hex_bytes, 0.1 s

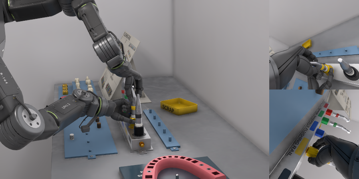R -11 458 1377, 89 41 -21, 23 0 97, 22, tips 12 23 104, 20 59 105, 5 56 105, -8 34 50, -18 33 45. L -15 379 1379, -1 100 1, -68 0 -73, 13, tips 13 -26 104, 19 -53 106, 3 -50 106, -11 -43 102, -23 -45 92. Base. Camera 514, -1 25 97, 100 3 0

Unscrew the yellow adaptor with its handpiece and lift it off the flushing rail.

8008058017537FF7B1E908008008008008008008008008008008008008008008008008008007FC806A3DBC080182E8007FB7CC7FA8037B97F98007B68008007C8800800800800
